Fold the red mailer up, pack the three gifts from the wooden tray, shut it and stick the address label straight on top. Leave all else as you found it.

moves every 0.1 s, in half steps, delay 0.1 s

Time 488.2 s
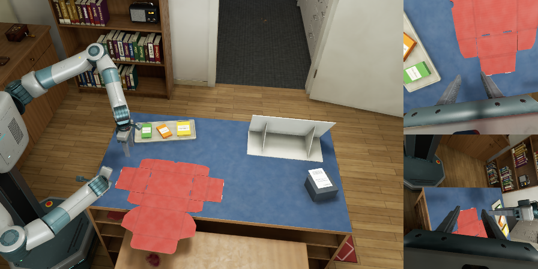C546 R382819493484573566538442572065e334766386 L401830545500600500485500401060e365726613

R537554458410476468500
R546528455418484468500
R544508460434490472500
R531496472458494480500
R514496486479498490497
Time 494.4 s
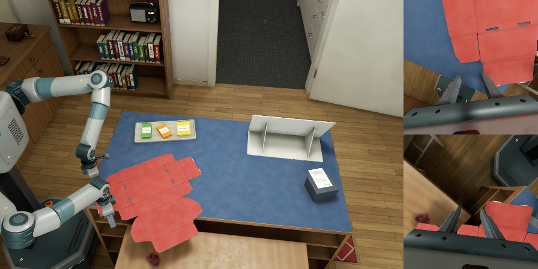C546 R389852452500600500452500588059e339756390 L362852502500600501548501413059e374738572

R506500477500480500500 L475498454499482499500
R504500479500480500500 L477498453499482499500
R506500480500482500500 L478496454499482499500
R507498482500482500500 L479498456497482500500
R509498483500480500500 L479498456497482500500
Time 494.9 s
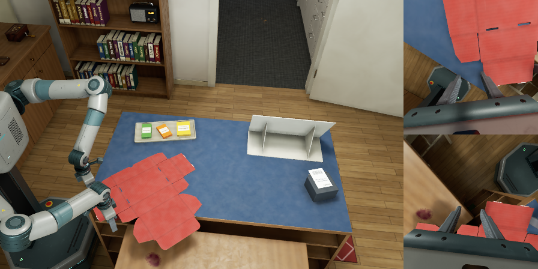C546 R391852447500600499440500580059e337757388 L357852492500600501560500420059e374739562

R509498486500480500500 L481498457499480501500
R509498486500480500500 L482498456499480501500
R509498486501480501500 L484498457499482499500
R510498487501480501500 L485498459499482499500e492506457
R509498489500482500500 L488498459499482499500e491500459
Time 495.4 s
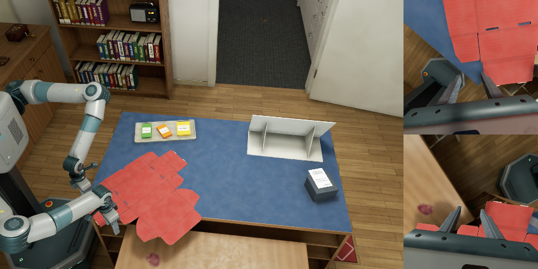C546 R393852443499600500429500570059e336757387 L353852483500600501571501430059e372741553

R510498490501482499500 L488496459499480499500e492506463
R510498490501480499500 L489498460499482499500e492506466
R511498492500480500500 L491498459499482499500
R511498494500482500500 L492498463497482500500
R507498499500488500500 L495498474
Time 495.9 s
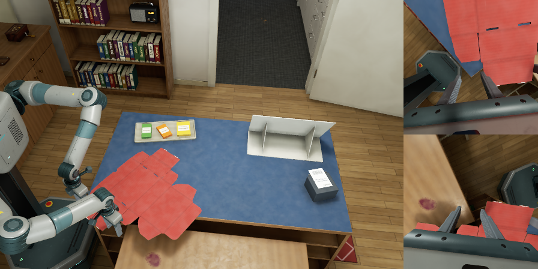C546 R396852441500600500420500561059e336757387 L351852475500600501580500440059e371741546

hold
hold
L500498500499500499500
hold
hold
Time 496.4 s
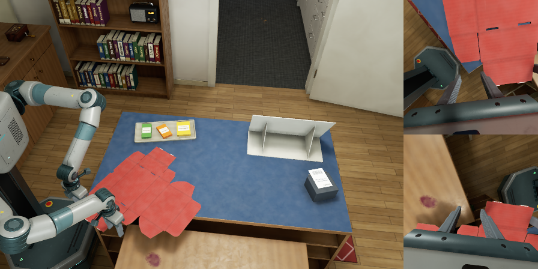C546 R397852440500600500418500557059e336757387 L350852473500600500582500443059e370742544

R503496500500492500500 L499498487500494500500
R507496499500486500500e508498509 L496498476500488500500
R511496497501482501500 L496500467499484499500
R511498500501482501500 L496500465499482499500
R511498500500480500500 L496500465499482499500
